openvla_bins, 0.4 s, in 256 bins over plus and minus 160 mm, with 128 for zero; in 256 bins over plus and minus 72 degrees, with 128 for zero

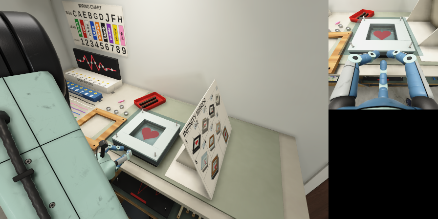R -155 168 600, 42 -18 89, 66 73 -17, 20, tips 0 -18 146, 15 9 147, -15 9 146. Base. Camera 1445, 3 -79 -61

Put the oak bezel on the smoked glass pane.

128 128 128 128 128 128 36 128 128 128 128 128 128 128 128 128 146 158 128
